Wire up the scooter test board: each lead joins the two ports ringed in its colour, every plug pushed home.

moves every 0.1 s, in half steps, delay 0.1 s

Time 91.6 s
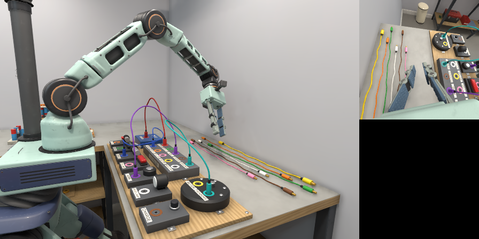C510 R541547449512575435420469449025e474455442

R583530411485514442500
R572552419490510457500
R558576428494506471500
R539586448497502484500
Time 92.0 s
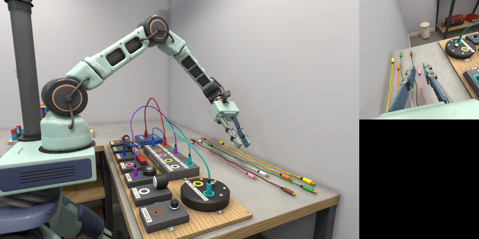C510 R557555431530560426408497461025e476459445

R521576470
R508554486500498498500
R503528493
R500514500
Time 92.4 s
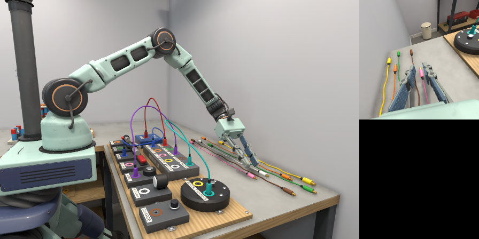C510 R562569425532558425408501461025e482469448

hold
hold
hold
R498512500502498500495
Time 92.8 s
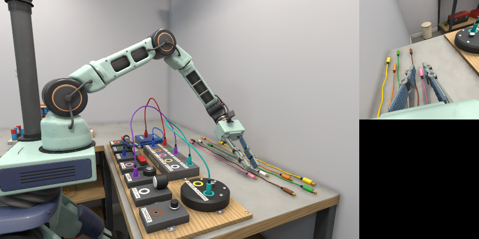C510 R562570426533558425408501461025e482469448

R496522503
R496528503500498500500
R498528502500498500500
R500524500
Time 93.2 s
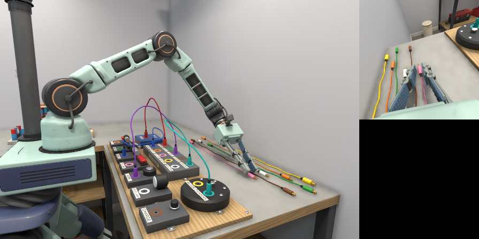C510 R561574426534558426409501459020e482471449

R500516500
hold
hold
R500504500500500500480
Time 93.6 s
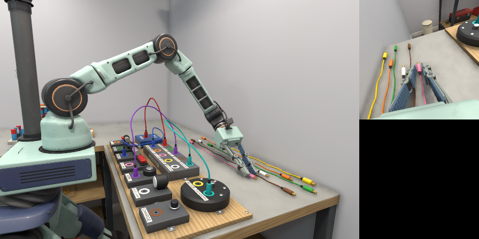C510 R561577426534558426409501459020e483473450

hold
hold
hold
hold
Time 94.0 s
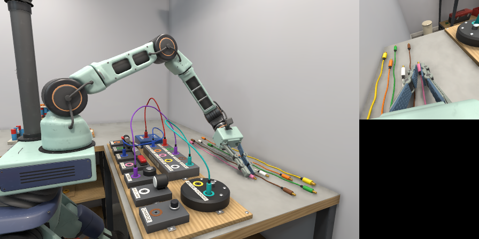C510 R561577426534558426409501459011e483473450

hold
hold
hold
Re495500507
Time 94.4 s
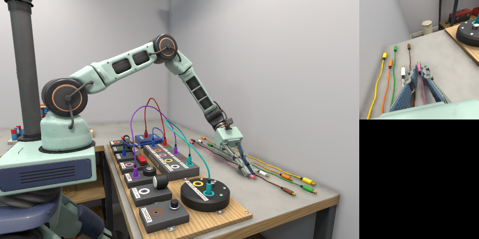C510 R561577426534558426409501459011e483473450

Re481504528
Re468510547
R500502500e465514551
Re463518552
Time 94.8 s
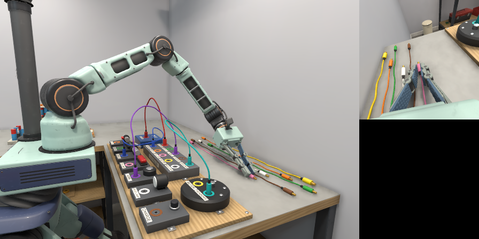C510 R561577426534558426409501459011e480474455

Re463524552
R500500500e463528550
Re466530545
Re466534545
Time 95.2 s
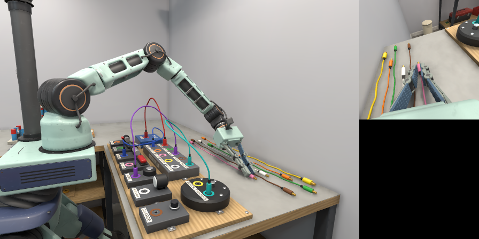C510 R561577426534558426409501459011e472479466

R502500500e467538543
R502500500500500498500e467540539
R500498500e472540534
R500498500e470546534
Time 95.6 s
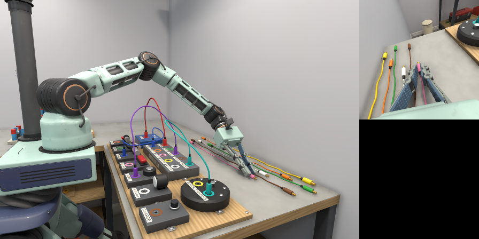C510 R561577426534558426409502459011e465486474

Re471550532
Re473550528
R500498500e476548523
R500490500e479540518
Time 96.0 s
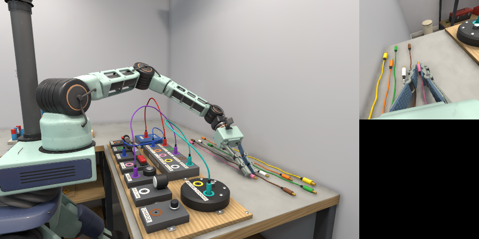C510 R561577426534558426409502459011e459496481

R500468500e483506509
R498440502502502498500e484472503
R496410509505504493500e480448500
R493386516508508488500e473436497
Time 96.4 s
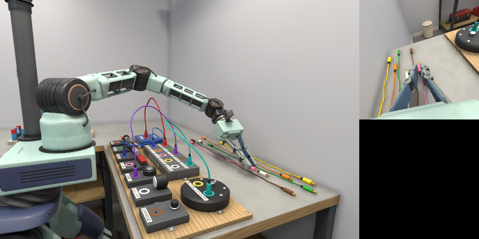C510 R561568426534559427409503460011e455498483

R486376521516518477500
R481380526524526467500
R473386530531534458500
R465394531535542450500e447458500
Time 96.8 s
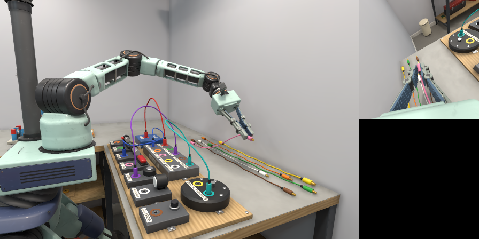C510 R557542432536562431407526475011e447483482

R456404535539546448500e440468503
R444418539539546450500e432474505
R430432540540546452500e422480507
R418442542542548453500e414490506
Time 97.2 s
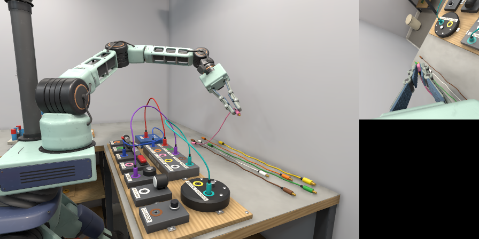C510 R547522439539568438422561518011e434474482

R410458542542548455500e408500507
R404470541543550457500e403512506
R400482540543552459500e403522506
R399490538543552461500e405532504
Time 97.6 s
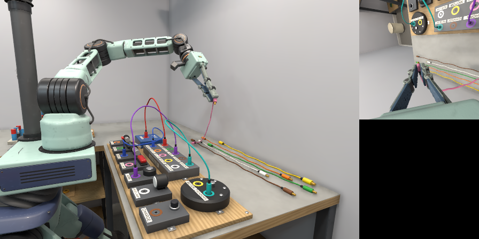C510 R527513448542574447459567562011e413473483

R397496536544554463500e407542502
R398502532542554465500
R398508530544554465500
R393514527545554467500
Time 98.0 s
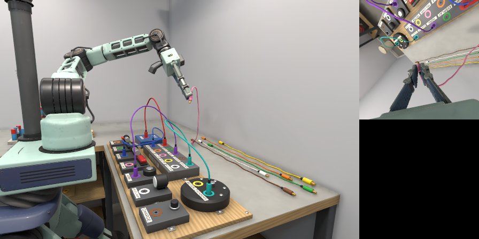C510 R504513455544578456506546589011e392482483

R390522519543554471500e413572482
R394534508542552476500e419584479
R402558490537544479500e424600474
R428582475526534485500e452624483
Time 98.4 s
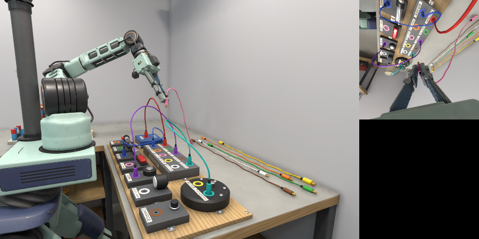C510 R481518458547581465547510588011e372497478

R471606467515522493500
R510618468508510499500e502588498
R530614468504504499500e508570500
R532604474e514560499
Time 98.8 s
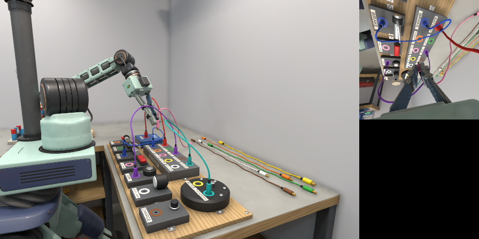C510 R477541452547582468559498581011e365520475

R521580482e507544497
R514556489e503530495
R507532495
R502514498
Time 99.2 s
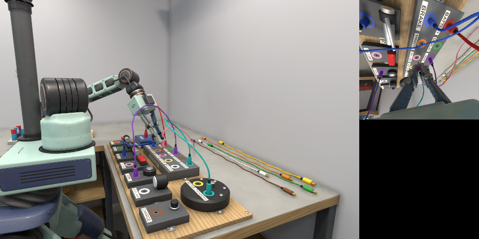C510 R481557448547582468559498581011e367531475

hold
hold
R500500502
hold
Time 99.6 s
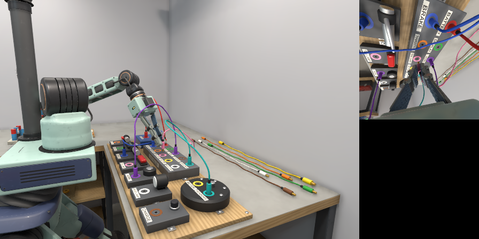C510 R481558448547582468559498581011e366531474

R500500500
hold
hold
R500512498e506526497
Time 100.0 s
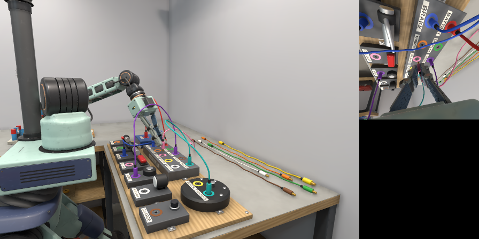C510 R481558448547582468559498581011e366531474

R498524498e502540491
R498522498e504538491
R498514500e507528495
R500514500e507530495
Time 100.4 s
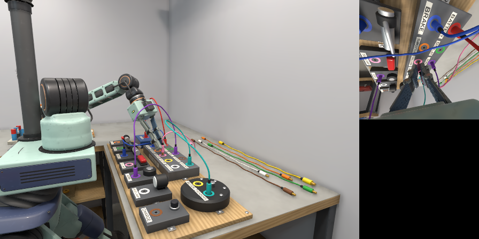C510 R481562448547582468559498581011e367538473

R500512502e507528495
R500510500e506516497
Re502506500
hold
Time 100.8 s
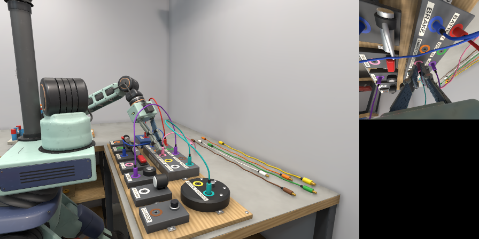C510 R481563448547582468559498581011e368543472

hold
R502512500
R502520500
R502522500e507520495
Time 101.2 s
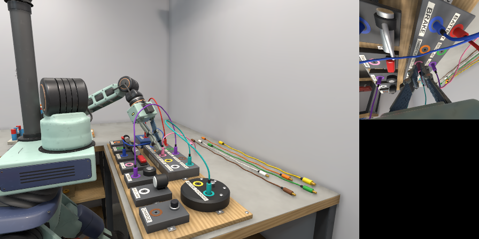C510 R481564448547582468559498581011e368544472

R500520500e509526494
Re507518497
hold
hold
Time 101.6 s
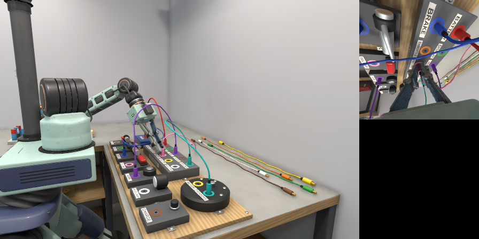C510 R481565448548581467559498581011e369547470

R502508500e499486506
R502500500e496474511
Re498476511
hold
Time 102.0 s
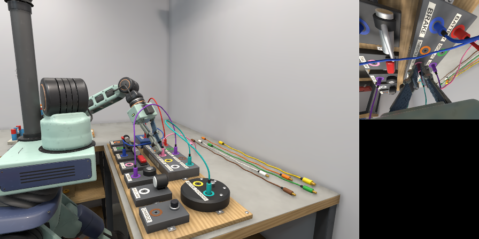C510 R481565448547582468559498581011e369545471

R500500500
hold
R500500500500500500515
hold
hold
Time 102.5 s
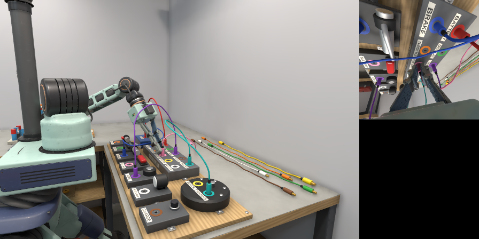C510 R481565448547582468559498581012e368544472

hold
R498496502
R488478510e502506498
R475454519e504508497
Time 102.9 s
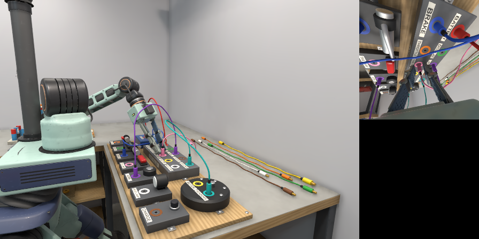C510 R481564448547582468559498581026e368544472

R461430530e500494502
R455410543500500502500e490460510
R468404559507502503500e484406521
R493410573520506506500e492366532
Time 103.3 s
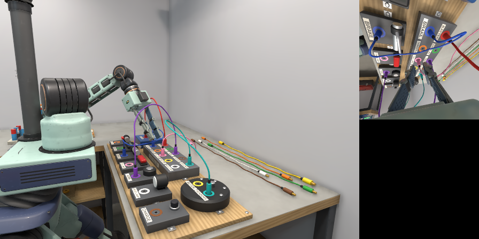C510 R473550454547582468559498581026e367541472

R538440580539512513500e540358551
R579470583558520517500e593360562
R601496579572526525500e623366558
R604508574579528530500e640370542
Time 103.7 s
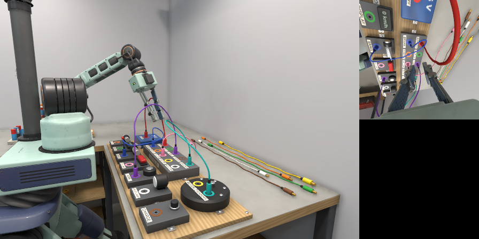C510 R479536471537592487567483573026e375513482

R601514570580528536500e655378523
R599520573579528540500e664396505
R596526575576528545500e667394480
R588532579572526547500e666410462
